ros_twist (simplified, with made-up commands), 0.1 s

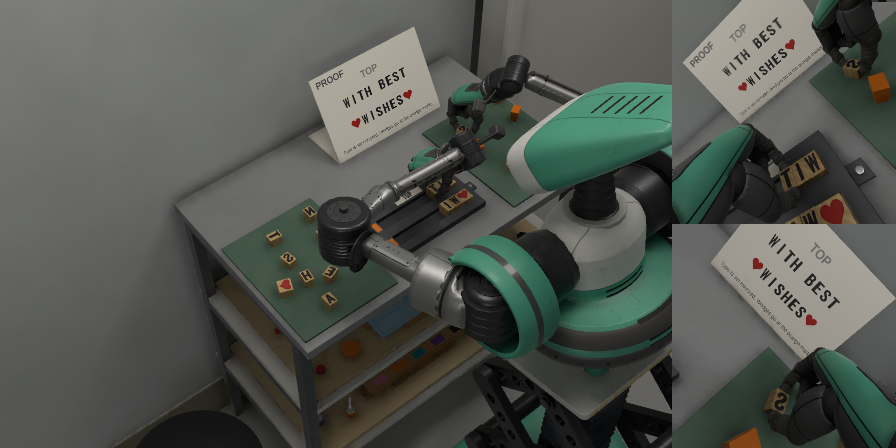R 576 -221 880, -1 0 -100, 97 23 -1, 12, tips 15 27 124, 16 65 125, 7 44 68, -9 40 60, -21 39 54. L 480 -46 881, 0 0 -100, -100 0 0, 13, tips 15 -26 124, 15 -63 125, 6 -45 62, -10 -43 56, -22 -42 51. Base. Camera -522 901 2315, 55 -38 -75, -61 -79 -5

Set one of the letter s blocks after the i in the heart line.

right_twist: {linear: {x: 0.000, y: 0.000, z: 0.052}, angular: {x: 0.00, y: 0.00, z: 0.00}}
right_gripper: {position: 0.000}
right_thumb: {thumb_x: 0.005, thumb_y: 0.011, thumb_z: -0.005}
right_index: {index_x: 0.000, index_y: 0.000, index_z: 0.000}
right_middle: {middle_x: 0.000, middle_y: 0.000, middle_z: -0.015}
right_ring: {ring_x: -0.004, ring_y: 0.005, ring_z: -0.013}
right_little: {little_x: -0.002, little_y: 0.007, little_z: -0.011}
left_twist: {linear: {x: -0.001, y: 0.000, z: -0.006}, angular: {x: 0.00, y: 0.00, z: 0.00}}
left_gripper: {position: 0.011}
left_thumb: {thumb_x: -0.005, thumb_y: 0.051, thumb_z: 0.010}
left_index: {index_x: -0.005, index_y: -0.051, index_z: 0.010}
left_middle: {middle_x: 0.000, middle_y: 0.000, middle_z: 0.000}
left_ring: {ring_x: 0.000, ring_y: 0.000, ring_z: 0.000}
left_little: {little_x: 0.000, little_y: 0.000, little_z: 0.000}
cmd_vel: {linear: {x: 0.000, y: 0.000}, angular: {z: 0.00}}
